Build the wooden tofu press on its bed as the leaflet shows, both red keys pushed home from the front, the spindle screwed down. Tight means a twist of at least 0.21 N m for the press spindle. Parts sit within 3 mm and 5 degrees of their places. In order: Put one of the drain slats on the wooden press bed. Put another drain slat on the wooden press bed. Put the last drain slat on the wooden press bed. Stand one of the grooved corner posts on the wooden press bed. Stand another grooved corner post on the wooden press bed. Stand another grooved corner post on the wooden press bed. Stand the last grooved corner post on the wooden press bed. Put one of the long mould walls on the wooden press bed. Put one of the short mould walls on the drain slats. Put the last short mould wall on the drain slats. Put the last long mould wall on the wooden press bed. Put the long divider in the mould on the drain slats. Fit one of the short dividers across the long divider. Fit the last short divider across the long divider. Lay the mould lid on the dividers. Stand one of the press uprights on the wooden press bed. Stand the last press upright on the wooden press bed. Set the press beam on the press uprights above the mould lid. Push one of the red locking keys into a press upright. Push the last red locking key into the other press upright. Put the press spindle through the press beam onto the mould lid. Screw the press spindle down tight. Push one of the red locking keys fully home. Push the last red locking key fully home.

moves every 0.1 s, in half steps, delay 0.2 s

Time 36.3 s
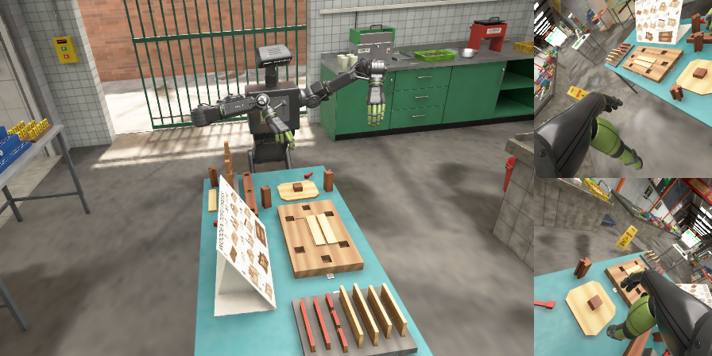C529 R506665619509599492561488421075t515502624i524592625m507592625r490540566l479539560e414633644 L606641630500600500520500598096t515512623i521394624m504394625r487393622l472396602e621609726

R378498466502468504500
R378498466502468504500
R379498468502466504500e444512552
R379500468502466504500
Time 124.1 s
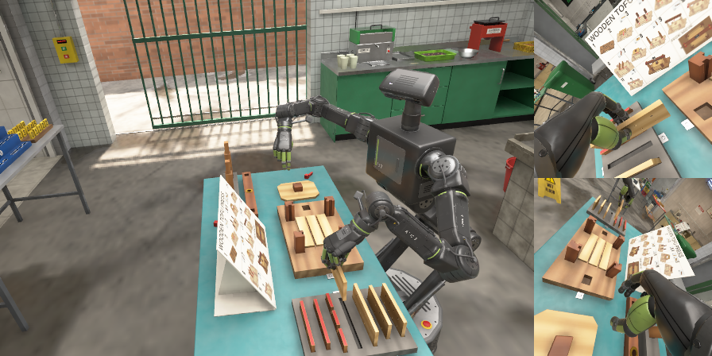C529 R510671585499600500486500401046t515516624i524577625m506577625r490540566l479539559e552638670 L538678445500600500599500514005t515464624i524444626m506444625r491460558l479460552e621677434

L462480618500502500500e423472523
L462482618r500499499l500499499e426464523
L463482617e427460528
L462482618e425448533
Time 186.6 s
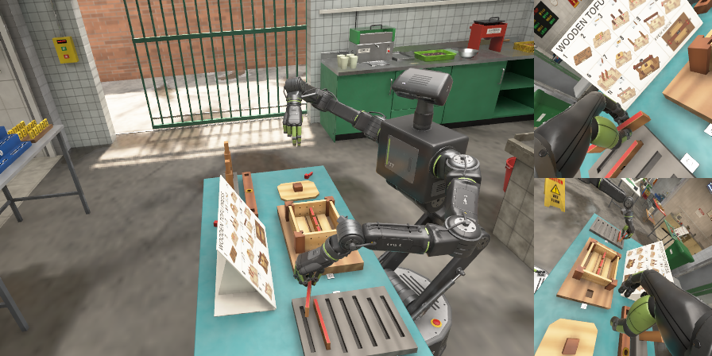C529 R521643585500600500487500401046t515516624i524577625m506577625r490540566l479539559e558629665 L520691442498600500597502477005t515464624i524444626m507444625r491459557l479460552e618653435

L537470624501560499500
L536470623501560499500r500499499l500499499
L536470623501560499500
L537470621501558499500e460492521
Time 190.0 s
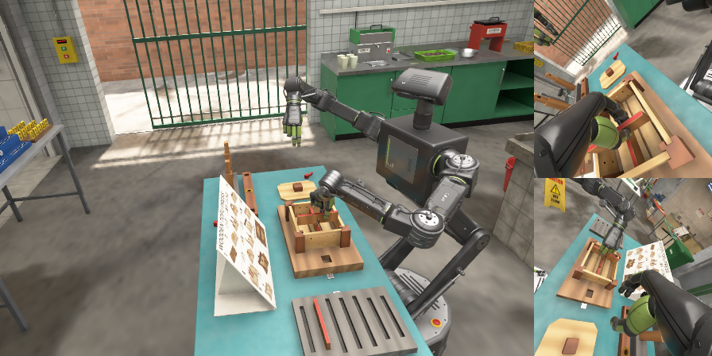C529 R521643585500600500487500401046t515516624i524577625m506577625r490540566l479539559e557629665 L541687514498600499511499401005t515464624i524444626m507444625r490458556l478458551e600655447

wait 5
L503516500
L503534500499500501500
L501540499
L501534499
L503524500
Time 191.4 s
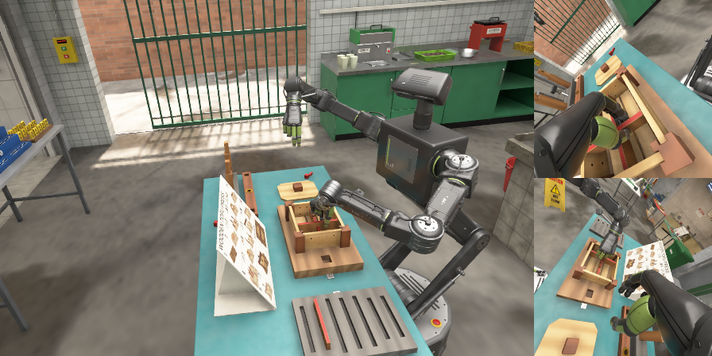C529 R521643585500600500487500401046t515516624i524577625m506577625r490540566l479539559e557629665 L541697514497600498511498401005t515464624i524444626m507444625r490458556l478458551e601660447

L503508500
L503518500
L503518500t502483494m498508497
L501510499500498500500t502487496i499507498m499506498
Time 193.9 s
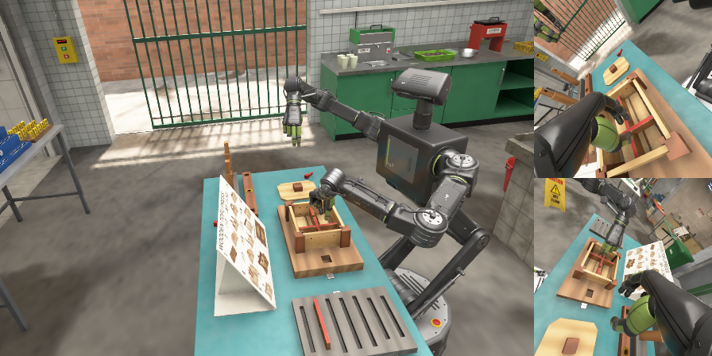C529 R521643585500600500487500401046t515516624i524577625m506577625r490540566l479539559e557629665 L540684509497600497520498402020t516471624i524436626m506436625r490460566l479461559e601653445

L489514380500450500500e562500464
L487516382500448500500e556498470
L487516382501448501500
L486514380501448501500
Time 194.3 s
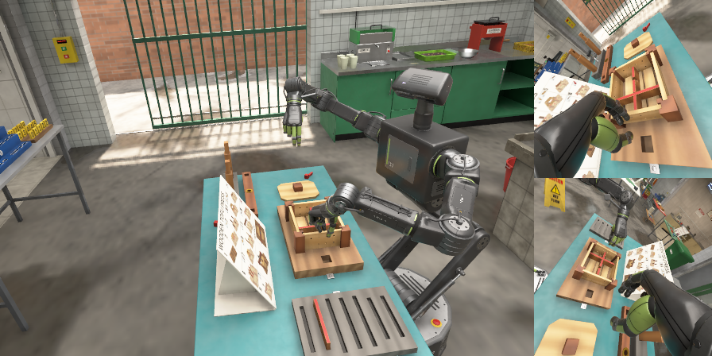C529 R521643585500600500487500401046t515516624i524577625m506577625r490540566l479539559e557629665 L537685485498600498554499416020t516471624i524436626m506436625r490460566l479461559e614652436

L486512380500450500500
L486514380500448500500
L486514380501448501500
L486514380501448501500
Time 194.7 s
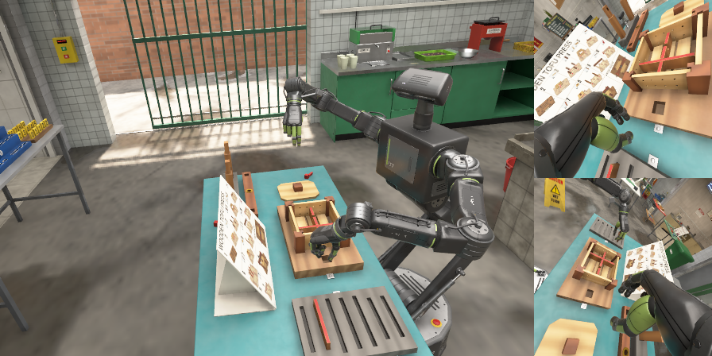C529 R521643585500600500487500401046t515516624i524577625m506577625r490540566l479539559e557629665 L533688459499600499582500442020t516471624i524436626m506436625r490460566l479461559e624653432

L486514383499450501500e508492497
L486514383499448501500
L487512385499450501500
L488512396499454501500
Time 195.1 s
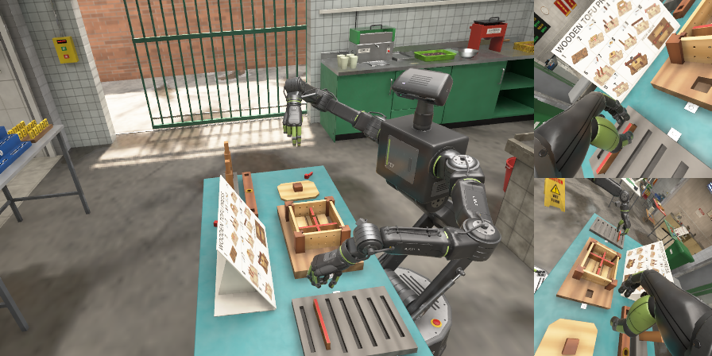C529 R521643585500600500487500401046t515516624i524577625m506577625r490540566l479539559e557629665 L530692433499600500597501478020t516471624i524436626m506436625r490460566l479461559e628653431

L489518418499464501500
L492524442499474501500
L497524470499486501500
L499520492
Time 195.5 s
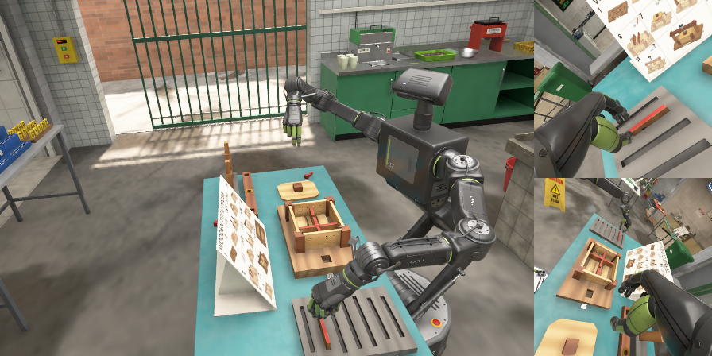C529 R521643585500600500487500401046t515516624i524577625m506577625r490540566l479539559e557629665 L527696412498600501600502509020t516471624i524436626m506436625r490460566l479461559e625653432

L500512500
L500502503
hold
hold
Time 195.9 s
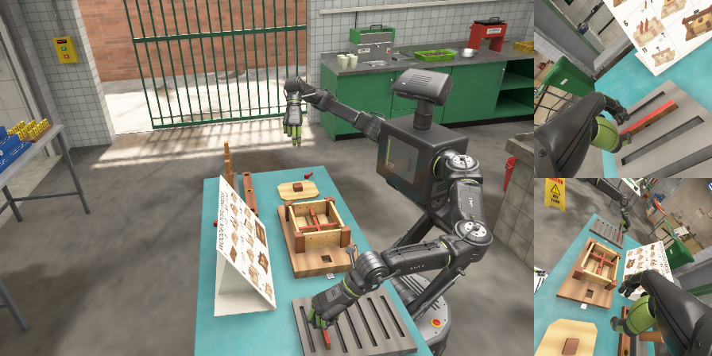C529 R521643585500600500487500401046t515516624i524577625m506577625r490540566l479539559e557629665 L527700409498600500599502513020t516471624i524436626m506436625r490460566l479461559e624655432

hold
hold
hold
L500496503
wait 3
L502522504501498499500
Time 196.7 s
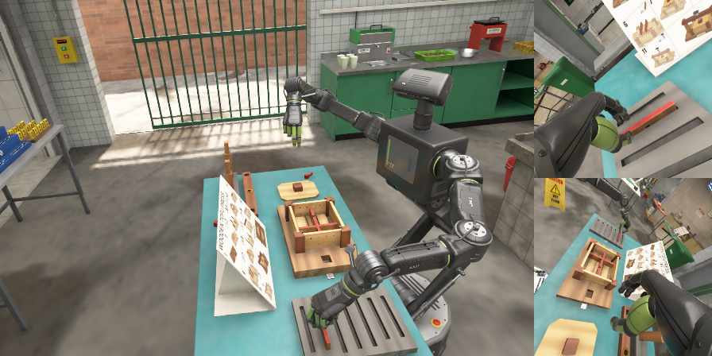C529 R521643585500600500487500401046t515516624i524577625m506577625r490540566l479539559e557629665 L526700410498600500599502513020t516471624i524436626m506436625r490460566l479461559e624655432

L500544506t499495500i500507500m500505500
L500544506
L501530501i500507499m500505500
L501514501t500496500i500507499m500505500
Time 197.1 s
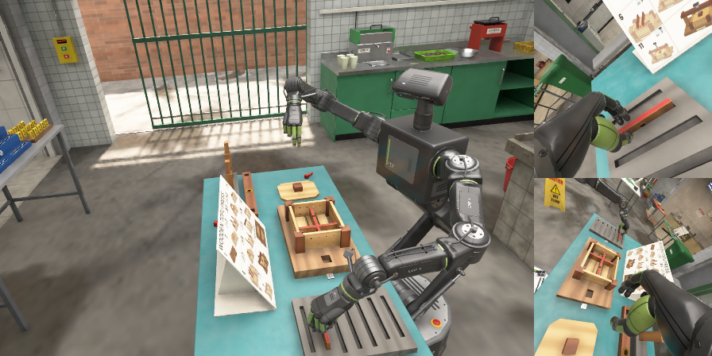C529 R521643585500600500487500401046t515516624i524577625m506577625r490540566l479539559e557629665 L526706411499600501599501514015t515468624i524439626m506438625r490460566l479461559e623657433

Lt500496500i500506500m500505500
L501498501t500501500i499501500m500505500
Lt500497499i499503499m500501499
Lt501490497i498505498m500503498r500500499
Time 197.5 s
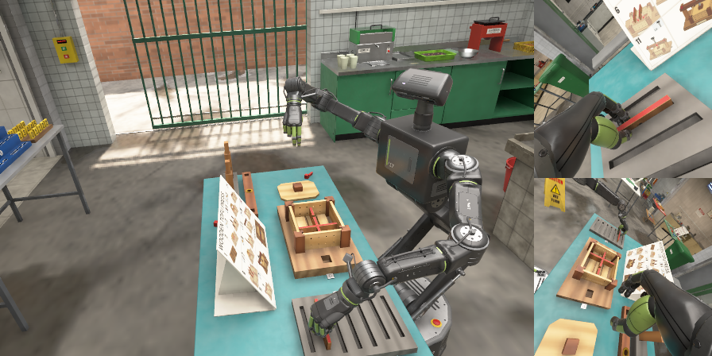C529 R521643585500600500487500401046t515516624i524577625m506577625r490540566l479539559e557629665 L526709411498600501599502514008t515466625i525444626m506443626r490460566l479461559e623659433

Lt502483495i498508497m499505497r500500497l500500497
Lt502481493i498510496m499508496
Lt502482494r500500497
L501484501i498511496r500500497l501499498
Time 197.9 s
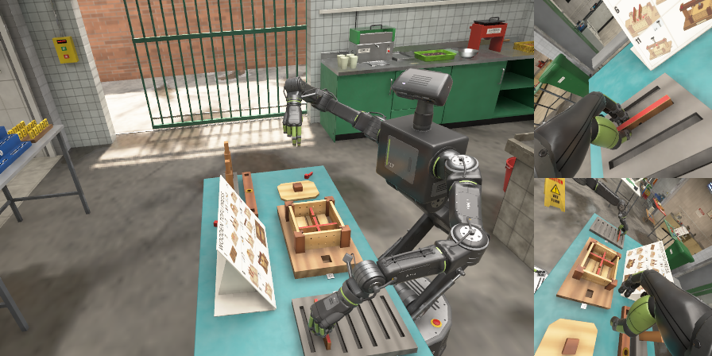C529 R521643585500600500487500401046t515516624i524577625m506577625r490540566l479539559e557629665 L526709411498600501599502514006t515465624i524444626m506444625r490460564l479460558e623659433

L503458503l501499498
L503432518500510500500r500500497l501499498e502466494
L503416542500524500500r500500497l500500498e500464494
L500416572500536500500e500472497
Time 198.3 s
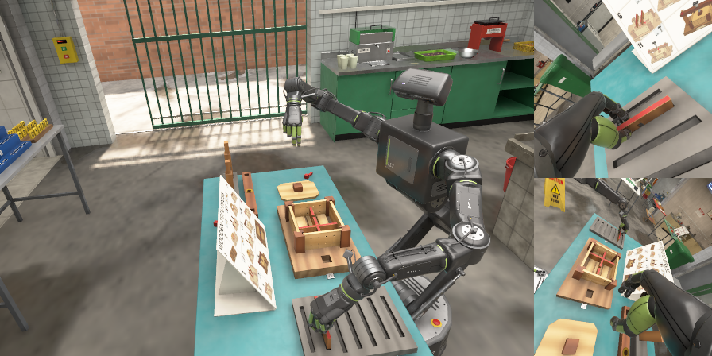C529 R521643585500600500487500401046t515516624i524577625m506577625r490540566l479539559e557629665 L526704411498600501599502513005t514465624i524445626m506444625r490460561l479460555e624657433

L500430596500542500500r500499498l500500498
L499446609500546500500
L499462619501548499500
L500474623501548499500r499499499l500499499
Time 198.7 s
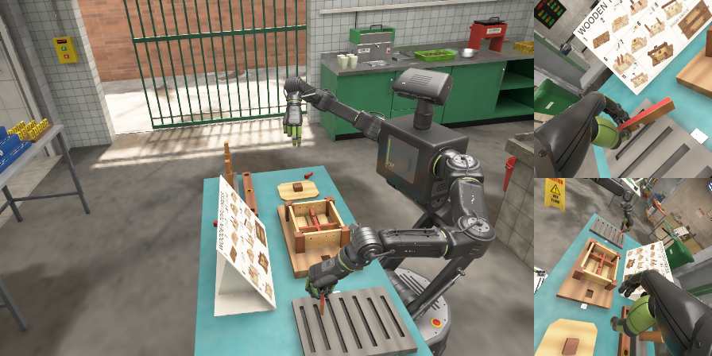C529 R521643585500600500487500401046t515516624i524577625m506577625r490540566l479539559e557629665 L526688428498600500599502486005t514465624i524445626m506444625r490460558l479459552e624651432

L500480626501548499500e471498512
L500484626500546500500e470494513
L499484625500544500500r500499499
L500486623501544499500
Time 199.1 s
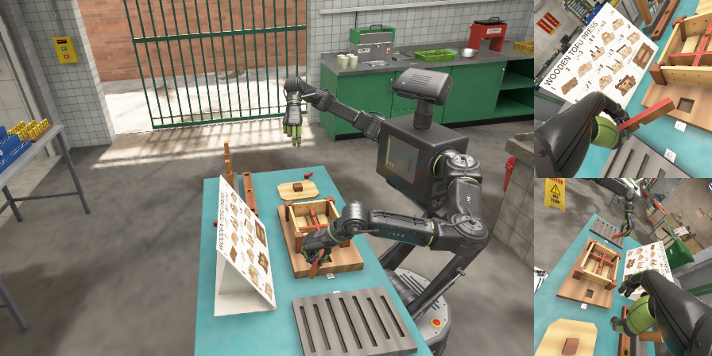C529 R521643585500600500487500401046t515516624i524577625m506577625r490540566l479539559e557629665 L526683454499600500588501452005t514465624i524445626m506444625r490459557l478459551e620650433

L500486623501546499500
L502486625500546500500
L500486623500546500500e440492540
L502484625500546500500
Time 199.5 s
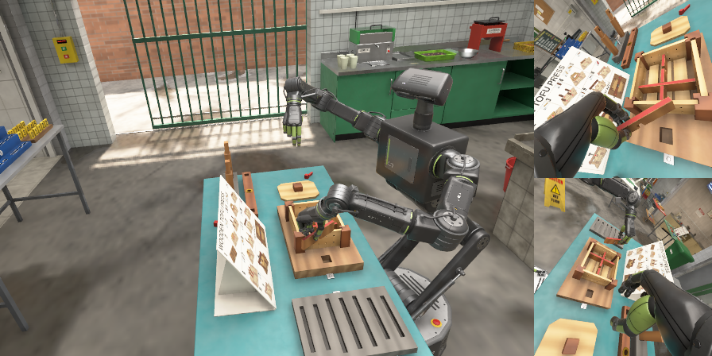C529 R521643585500600500487500401046t515516624i524577625m506577625r490540566l479539559e557629665 L526680481500600500566500425005t514465624i524445626m506444625r490458556l478458551e610650438

L502484622501544499500
L500482620503544500500
L501480616501544501500
L503490599500538500500
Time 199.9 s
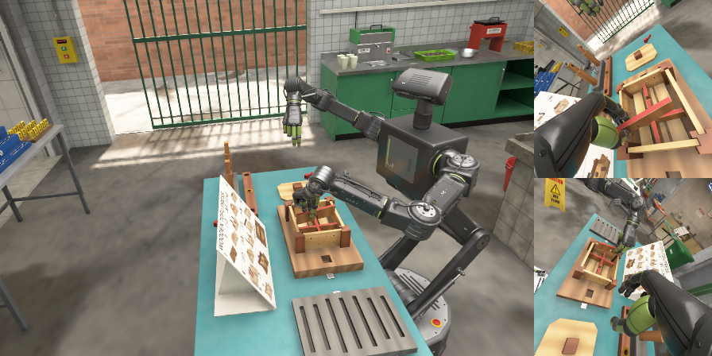C529 R521643585500600500487500401046t515516624i524577625m506577625r490540566l479539559e557629665 L526677508500600500537500407005t514465624i524445626m506444625r490458556l478458551e597649449

L503508572500526500500e465500549
L503522542500516500500e478504531
L502522515
L503518503
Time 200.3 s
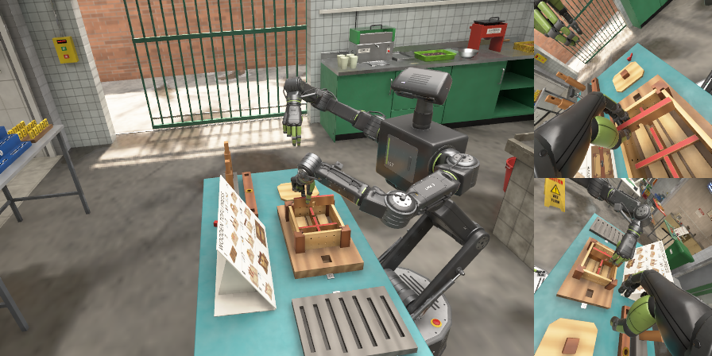C529 R521643585500600500487500401046t515516624i524577625m506577625r490540566l479539559e557629665 L526677527500600499513499401005t514465624i524445626m506444625r490458556l478458551e586648462

L501504499501500501500
hold
hold
hold
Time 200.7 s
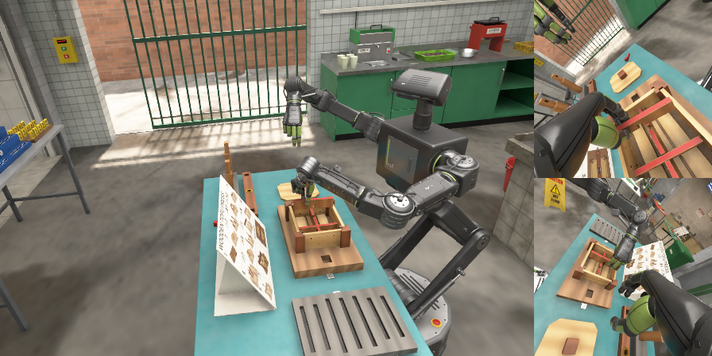C529 R521643585500600500487500401046t515516624i524577625m506577625r490540566l479539559e557629665 L526681528500600500511500401005t514465624i524445626m506444625r490458556l478458551e585650463

L504496498
hold
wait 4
L503512500499494499500
L504524498498490496500
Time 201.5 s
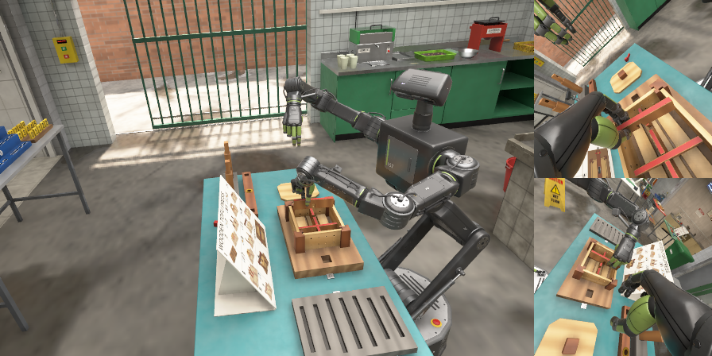C529 R521643585500600500487500401046t515516624i524577625m506577625r490540566l479539559e557630665 L526681528500600500511500401005t514465624i524445626m506444625r490458556l478458551e585650463

L504526498498492496500
L503518500
L503512500
L503506500
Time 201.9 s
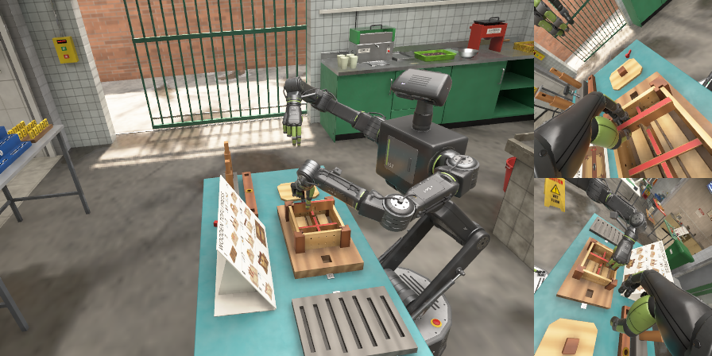C529 R521643585500600500487500401046t515516624i524577625m506577625r490540566l479539559e557630665 L526685528502600499516498401005t514465624i524445626m506444625r490458556l478458551e585652463

hold
hold
hold
hold
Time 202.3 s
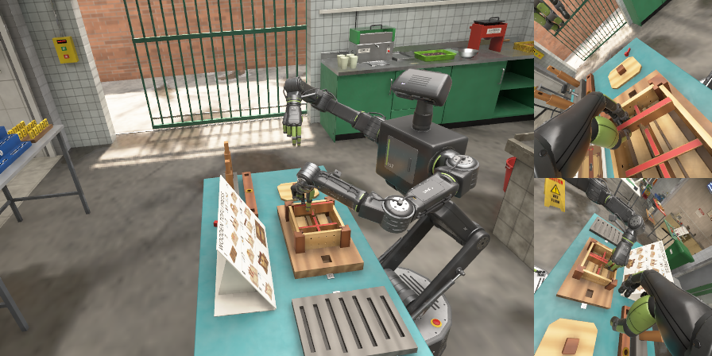C529 R521643585500600500487500401046t515516624i524577625m506577625r490540566l479539559e557630665 L526687528502600499517498401005t514465624i524445626m506444625r490458556l478458551e585653463

hold
L503498497
hold
hold
L504498498
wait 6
L503516500
L501534501
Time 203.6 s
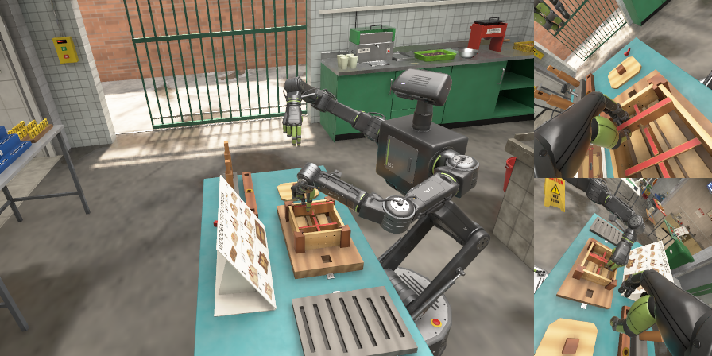C529 R521643585500600500487500401046t515516624i524577625m506577625r490540566l479539559e557630665 L526687528502600499517498401005t514465624i524445626m506444625r490458556l478458551e586653462

L503540500
L503532500
L503522500499500501500
L501512499
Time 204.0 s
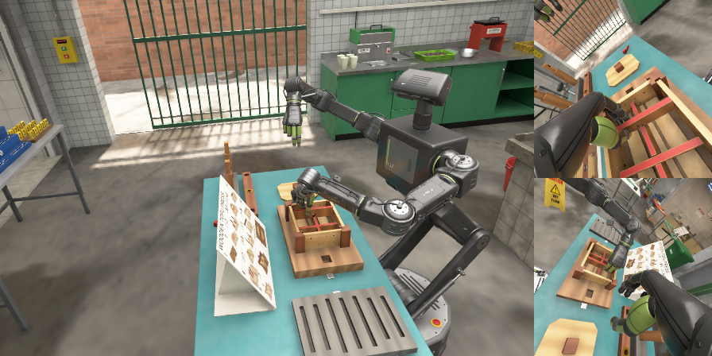C529 R521643585500600500487500401046t515516624i524577625m506577625r490540566l479539559e557630665 L526693528502600499517498401005t514465624i524445626m506444625r490458556l478458551e586656463

hold
L504500498
hold
hold
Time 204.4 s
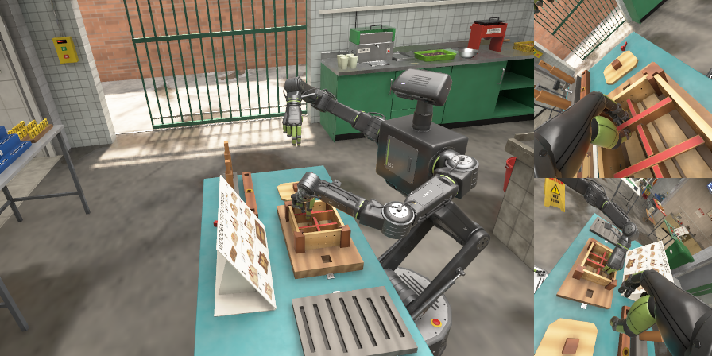C529 R521643585500600500487500401046t515516624i524577625m506577625r490540566l479539559e557630665 L526697528502600498517498401005t514465624i524445626m506444625r490458556l478458551e586658463

L501508499
L501518499500498500500
L501518499i497511495m500507497r500499499
L501512499t502487496i498508497m500505498
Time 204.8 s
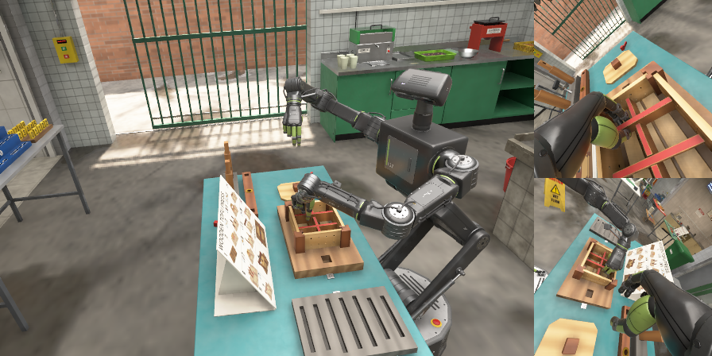C529 R521643585500600500487500401046t515516624i524577625m506577625r490540566l479539559e557630665 L526697528502600498517498401005t514465624i524445626m506444625r490458556l478458551e586659463

Lt501495499i499503499m500502499r500499500
Lt500501500i500499500m500499500r500501500
Lt500503500i500497500m500497500
Lt500505500i500495500m499495500
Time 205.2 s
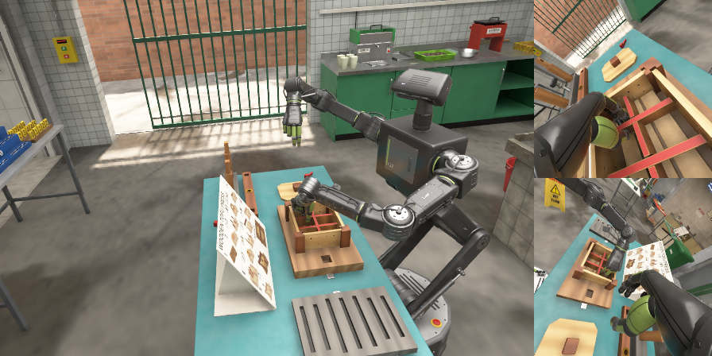C529 R521643585500600500487500401046t515516624i524577625m506577625r490540566l479539559e557630665 L526700528502600498517498402006t514465625i524445626m506444625r490457556l478458551e587661463

Lt501506500i500490500m500493500r500500503l500500503
Lt501503500i500493500m500495500r500501504l500501503
Lr500501508l501503504
Lt500499500l501502505
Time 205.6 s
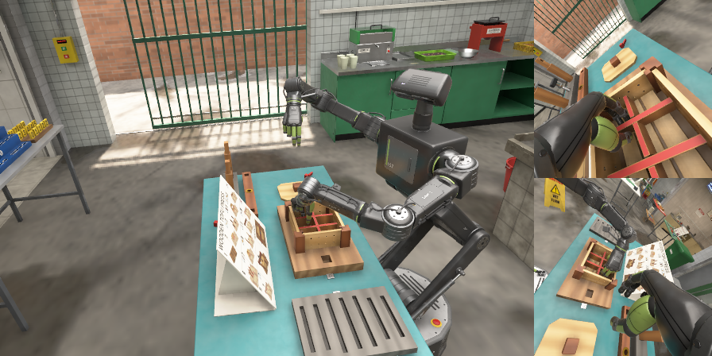C529 R521643585500600500487500401046t515516624i524577625m506577625r490540566l479539559e557630665 L526701528502600498517498402019t514471625i524438626m506438625r490458558l478459553e587661463

Lt500499500i500501500l500500503
Lr500500502l500500503
Lr500500502
hold
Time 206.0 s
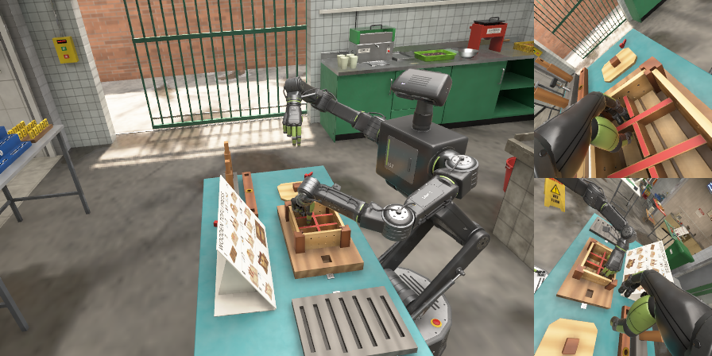C529 R521643585500600500487500401046t515516624i524577625m506577625r490540566l479539559e557630665 L526701528502600498517498402020t515471625i524436626m506436625r490459564l479461557e587661463

R504498501t500497500i500503500m500503500 L503494500l500500501e500492500
R503500508500496500500 L503472500e499480499
R504510520500492500500 L507448493500498500500e497468495
R505548534500488500500 L524442467500490500500
R506586545500484500500 L544446438500480500500
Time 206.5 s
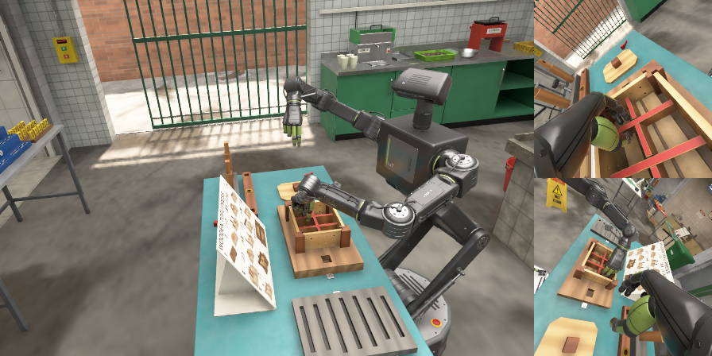C529 R521644586500600500489500401051t515514624i524580625m506580625r490540566l479539559e558629665 L526697528502600498518498402019t515470625i524436626m506436625r490459566l478461559e587659462

R506606548500482500500 L559458416500474500500
R504612549500482500500 L567464404501472501500
R504612549501480501500 L570466399501470501500
R504612549500480503500 L572468401501470499500e603484429
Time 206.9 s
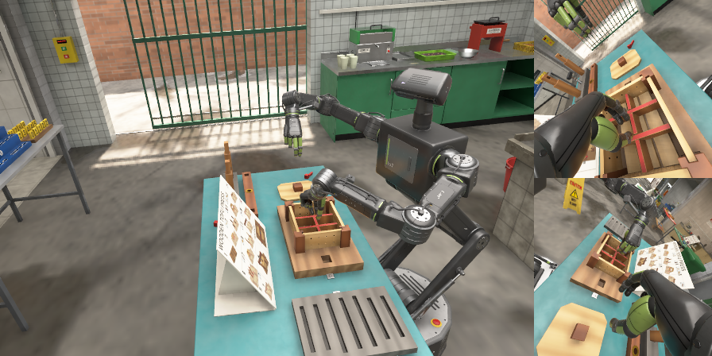C529 R522660595500600500500500400052t515513624i524580625m506580625r490540566l479539559e564638672 L533688517502600498530497405019t515470625i524436626m506436625r490459566l478461559e596654450

R504608541499484501500 L571470402501470499500e603478441
R503606532500490500500 L569468401500470500500
R503592518500494500500 L570468399500468500500
R503570505 L571468402500470500500
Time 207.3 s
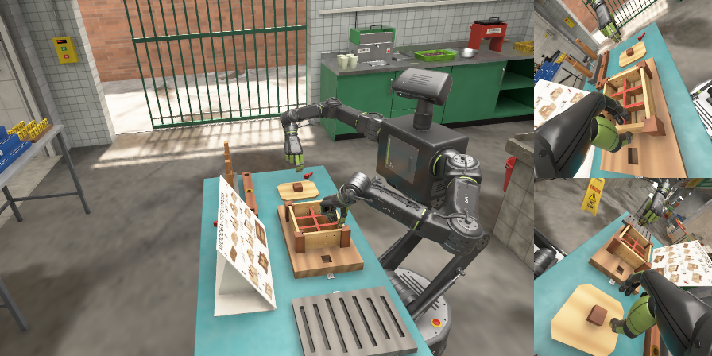C529 R522687605500600500514500401052t515513624i524580625m506580625r490540566l479539559e572644677 L550680493501600499553499415019t515470625i524436626m506436625r490459566l478461559e618651434

R503548500 L568470405500472500500
R501528499 L563472411500472500500
R501512499 L554476425501476499500
L543480439500482500500
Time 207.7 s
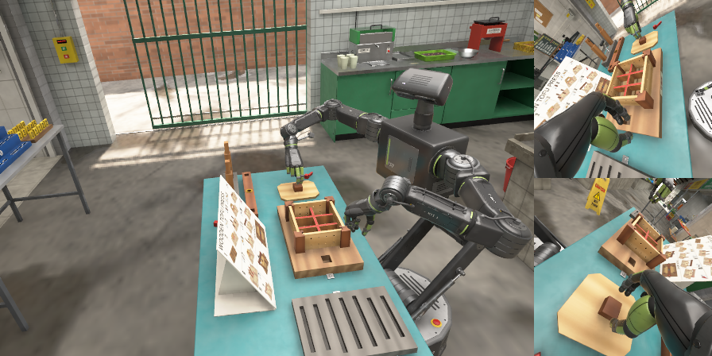C529 R522702607500600499516499401052t515513624i524580625m506580625r490540566l479539559e573646678 L565674472500600499571500429019t515470625i524436626m506436625r490459566l478461559e643648427

L527486460499488499500
L516492476499494499500
L506496490
L503498497
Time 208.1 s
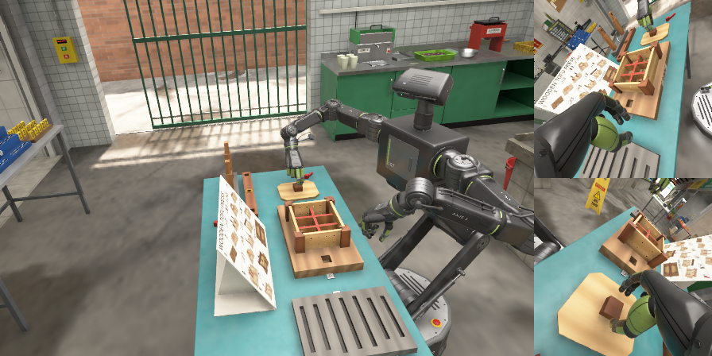C529 R523703607499600500516500401052t515513624i524580625m506580625r490540566l479539559e572646678 L573670461500600500579500439019t515470625i524436626m506436625r490459566l478461559e657646427

hold
L501498501500498500500
hold
L501498499500500500500
hold
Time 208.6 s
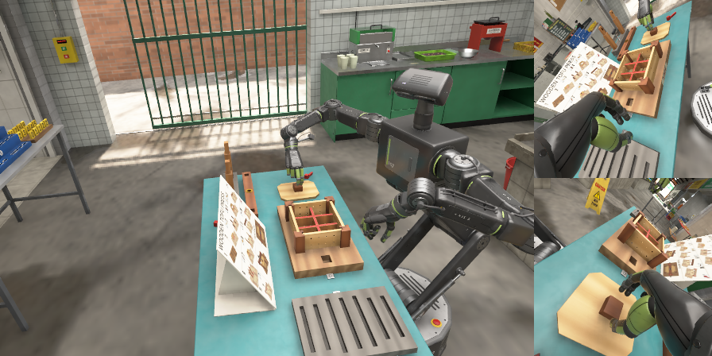C529 R522703607499600500516500401052t515513624i524580625m506580625r490540566l479539559e572646678 L573670460500600499579499439019t515470625i524436626m506436625r490459566l478461559e659646427

hold
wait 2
R499498501 L500500503
hold
hold
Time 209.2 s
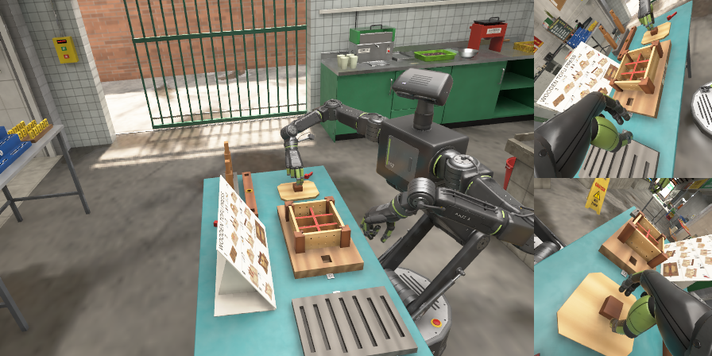C529 R522703607499600500516500401052t515513624i524580625m506580625r490540566l479539559e572646678 L573670460501600499579499439019t515470625i524436626m506436625r490459566l478461559e659646427

hold
R500516500
R499532501
R499538501
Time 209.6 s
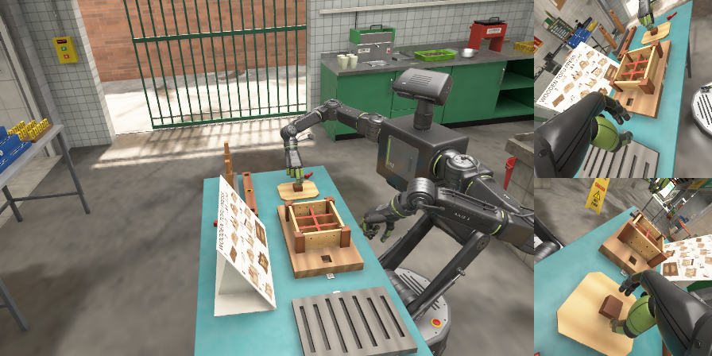C529 R522703607499600499516500401052t515513624i524580625m506580625r490540566l479539559e572646678 L573670460501600500579499439019t515470625i524436626m506436625r490459566l478461559e658646427

R500534500t500506500i500495500m500495500
R503526500
R501516501i500495500m500495500
Rt500504500i500495500m500495500
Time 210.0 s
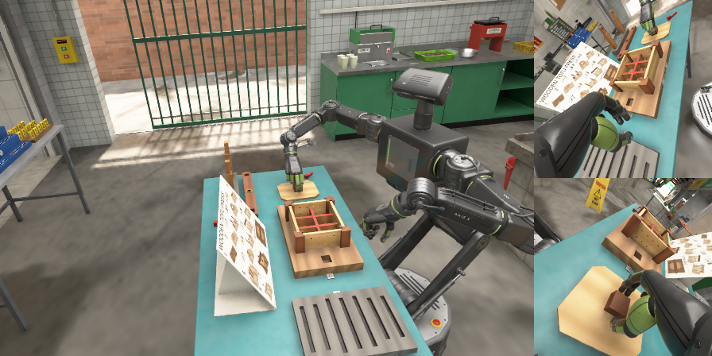C529 R522711607500600499516500401047t515516624i524578625m506578625r490540566l479539559e571647677 L573670460501600499579499439019t515470625i524436626m506436625r490459566l478461559e658646427

Rt500503500i501500500m500500501
R501498499t500503500i500501500m500501500
Rt500499500i500499500m500499500
Rt501506499i499495499m500495498r500500499
Rt501514498i499491499m500491498r500500497l501500498
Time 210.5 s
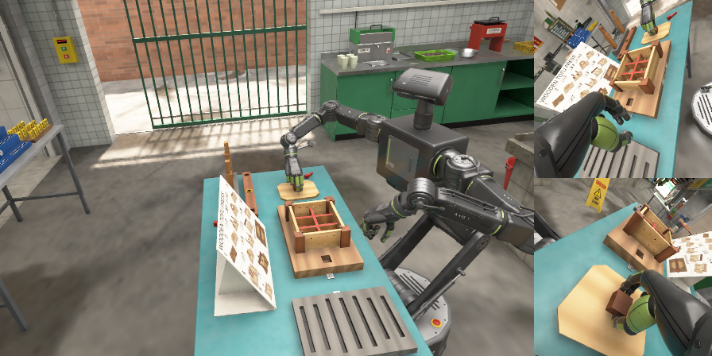C529 R522712607499600499516500401040t515520624i524575625m506575626r490540566l479539559e571647677 L573670460501600499579499439019t515470625i524436626m506436625r490459566l478461559e658646427

Rt502520495i499490498m500490497
Rr500500497l501500497
Rt501520495i499490498m499490497r500500497
Rl501500497
Rr500500497
R500494500l500500498
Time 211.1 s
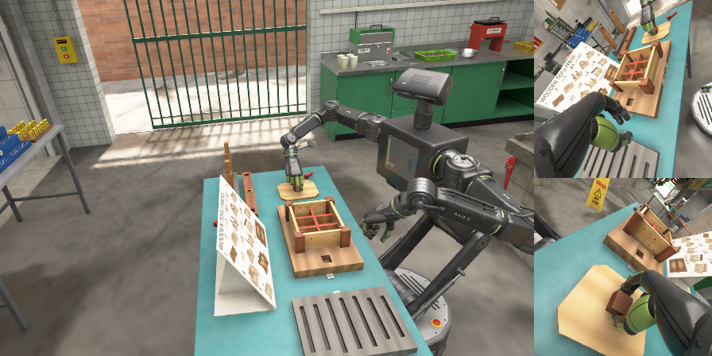C529 R522712607499600499516500401035t515522624i524572625m506572625r490540562l479539556e571647677 L573670460501600499579499439019t515470625i524436626m506436625r490459566l478461559e658646427

R500474500r500501497l500500498
R500448500
R504424496500504500500
R503410487500510500500r500501498l500501499
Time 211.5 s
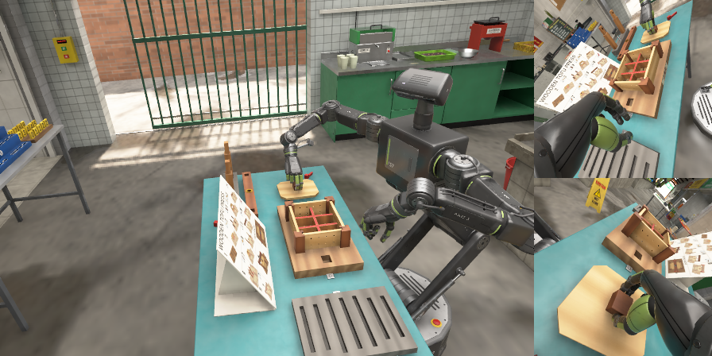C529 R521711607499600499516500401035t515522624i523572625m506572625r490540560l479539554e571647677 L573670460501600499579499439019t515470625i524436626m506436625r490459566l478461559e658646427

R506408466501526499500
R509414444501544499500
R511430421500554500500r500501499l500501499
R514448406500558500500e469482481
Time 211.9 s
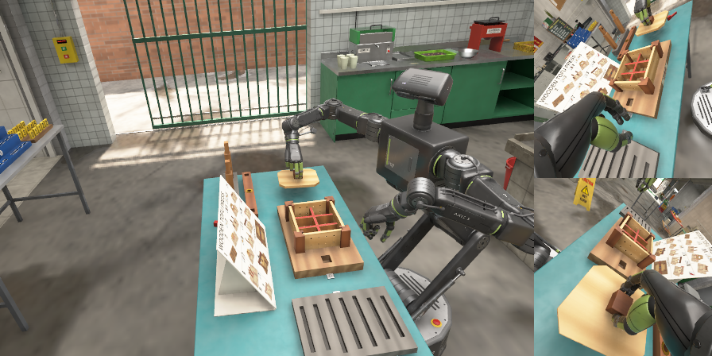C529 R522691602500600500502500400035t515522624i523572625m506572625r490542557l479540552e573645678 L573670460501600499579499439019t515470625i524436626m506436625r490459566l478461559e658646427

R515468399500556500500
R515480393500556500500e436470454
R516486391499556501500e422464434
R516486391499554501500e414458413
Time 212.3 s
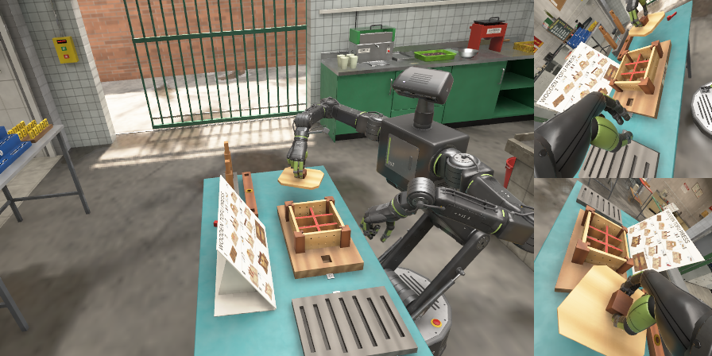C529 R525682585499600501466501406035t515522624i523572625m506572625r490542557l478541551e566642674 L573670460501600499579499439019t515470625i524436626m506436625r490459566l478461559e659645427

R517488387497556500500e408454389
R516490386497558500500e411452362
R516488386499558501500e423450343
R517486384499558501500e440452329
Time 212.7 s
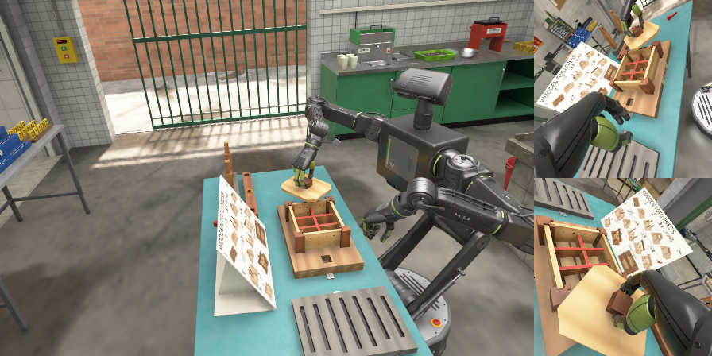C529 R528680561499600501432500427035t515522624i523572625m506572625r490542557l478541551e548633656 L573670460501600499579499439019t515470625i524436626m506436625r490459566l478461559e658646427

R517484387499558501500
R516482394500554500500
R516494413499544499500
R512512438497532500500
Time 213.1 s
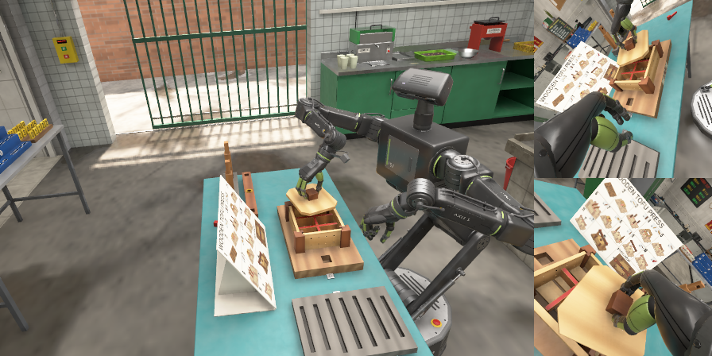C529 R531677533499600501406500467035t515522624i523572625m506572625r490542557l478541551e535624620 L573670460501600500579499439019t515470625i524436626m506436625r490459566l478461559e658646427

R507522468499518501500
R502522491
R499514501
Re501496499
